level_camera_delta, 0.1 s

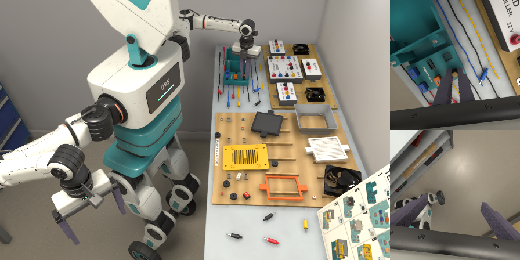R -307 763 446, 0 100 0, -79 0 -61, 128. L 197 939 1367, 0 100 0, 90 0 -44, 14. Base. Camera 993, -4 69 72, 100 6 0

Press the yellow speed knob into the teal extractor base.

R500501500 L500500499500500500511 B500500500
